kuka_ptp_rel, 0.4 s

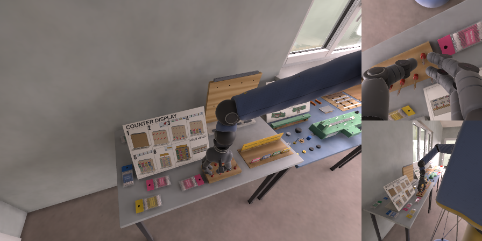R joints 97 42 -124 131 -64 -15 98, 514 -205 868, 0 0 -100, 24 97 0, 17, tips 0 -20 177, 15 19 178, -15 19 178. Torso joints 778. Base. Camera 137 -12 1597, 71 -5 -70, -8 -100 0

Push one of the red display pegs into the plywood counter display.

PTP_REL {A1 -3.49, A2 -1.04, A3 -1.74, A4 -2.87, A5 2.77, A6 -3.16, A7 -2.31}
GRIP(14.6)
SET_thumb({thumb_x 0.0, thumb_y -1.7, thumb_z 1.0})
SET_index({index_x 0.0, index_y -1.0, index_z 0.2})
SET_middle({middle_x 0.0, middle_y -1.0, middle_z 0.2})
